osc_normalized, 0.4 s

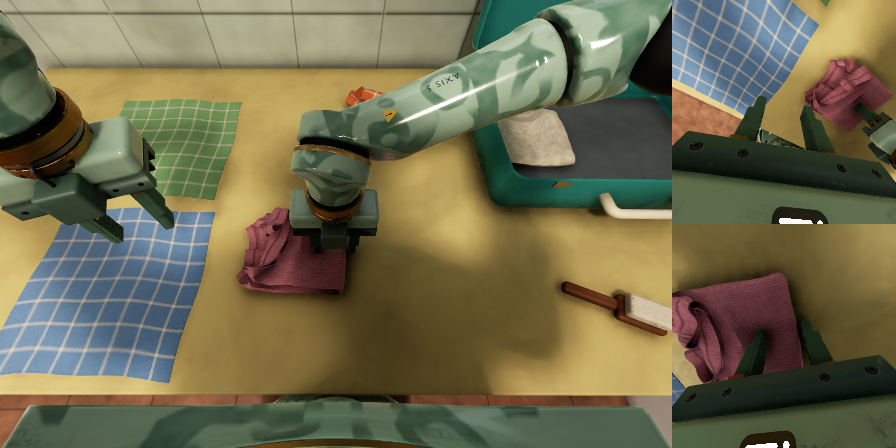R 394 3 808, 0 0 -100, 0 -100 0, 44. L 354 225 944, 0 0 -100, 33 -94 0, 46. Base. Head 0 60. Camera 185 0 1238, 50 0 -87, 0 -100 0

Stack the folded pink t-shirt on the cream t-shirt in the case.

[-0.002, 0.004, -0.072, 0.000, 0.000, 0.000, 0.20, 0.000, 0.000, 0.000, 0.000, 0.000, 0.000, 0.17, 0.000, 0.000, 0.000, 0.000, 0.000]
